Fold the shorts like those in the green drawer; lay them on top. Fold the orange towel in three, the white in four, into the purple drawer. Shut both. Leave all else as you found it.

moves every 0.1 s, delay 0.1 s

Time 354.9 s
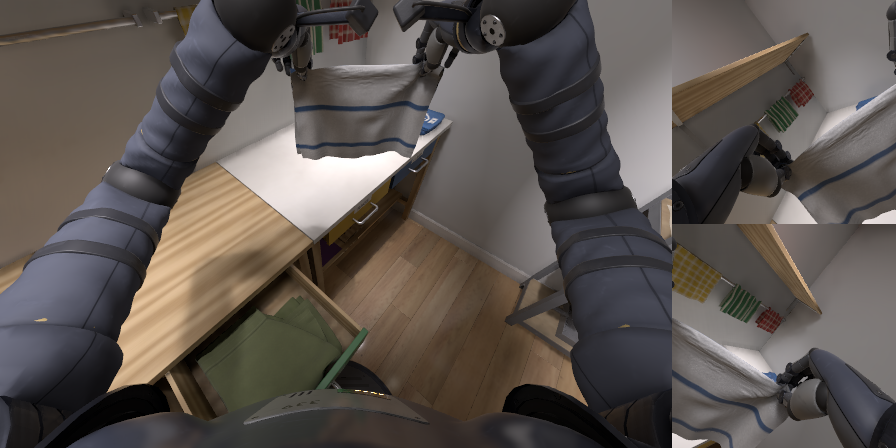C552 R539538369500587550500450587000t514546621i524554625m505558627r488555620l473550609e595565306 L485539369500587550500550413000t513455622i523448626m503446626r488450619l473451609e423562316 E500552

R489514502496503500500 L490514515496507500500
R486518503495503500500 L486517520495509500500
R486517504495503500500 L486517521495509500500
R487517503496503500500 L488518520496509500500
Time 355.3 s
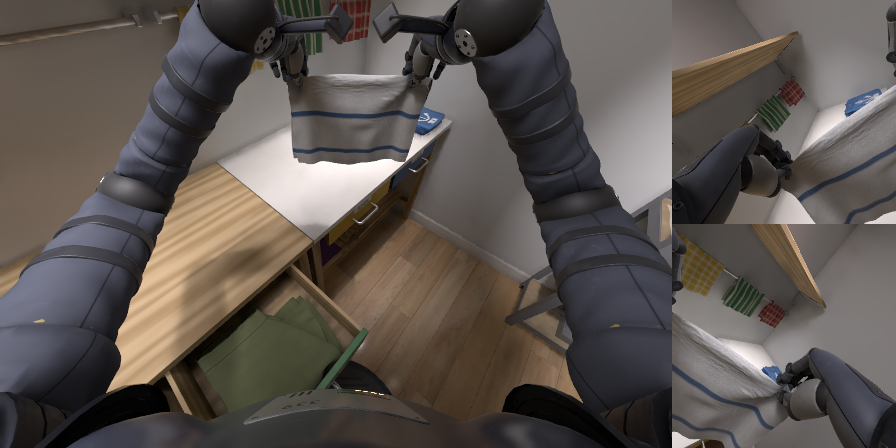C552 R535544370501589545503455589000t514546621i524554625m505558627r488555620l473550609e592566308 L481544375504589545491545411000t513455622i523448626m503446626r488450619l473451609e419565315 E500552

R489517502496503500500 L489518518496509501500t506472485
R488518502495503500500 L489518518496508501500
R486518503495503500500 L488518519495508501500
R485519503495504500500 L488520520495509501500
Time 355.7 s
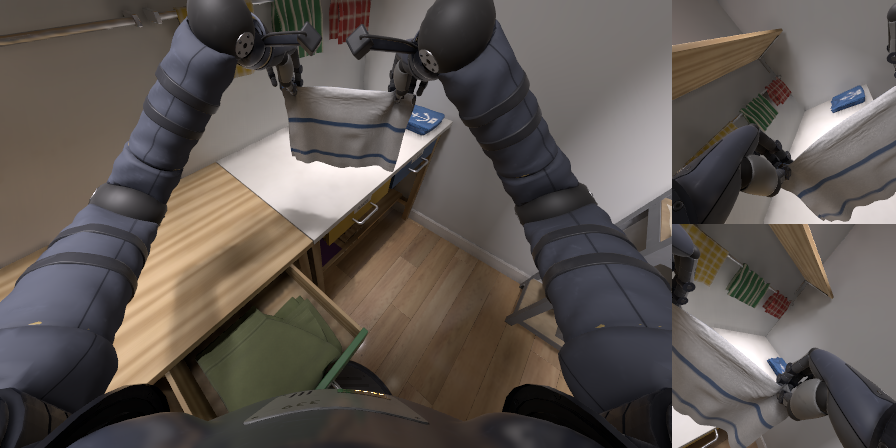C552 R530552371503592538508461592000t514546621i524554625m505558627r488555620l473550609e586568310 L477552383508592538480539410000t513455622i523448626m503446626r488450619l473451609e414569313 E500552

R486519503496504501500 L489520520496509501500
R486520503496503501500 L490520519496509501500
R486520502495503501500 L490521518496509501500
R486521503495503500500 L490522518496509501500
